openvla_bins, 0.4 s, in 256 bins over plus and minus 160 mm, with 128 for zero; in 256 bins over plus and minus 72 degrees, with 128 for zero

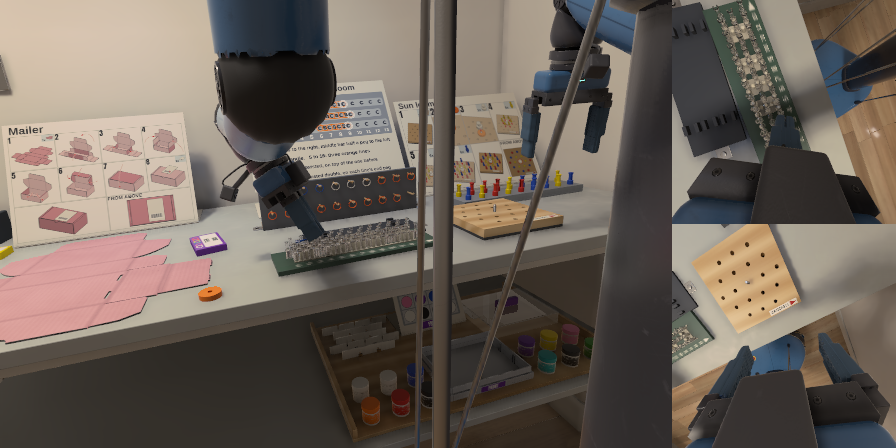R 380 -131 639, 8 91 42, 100 -7 -4, 94. L -39 13 643, 54 83 13, -23 30 -93, 1. Base. Camera 250, -8 -96 -28

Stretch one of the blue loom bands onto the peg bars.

128 128 128 128 128 128 255 128 129 126 128 128 127 19 128 128 128
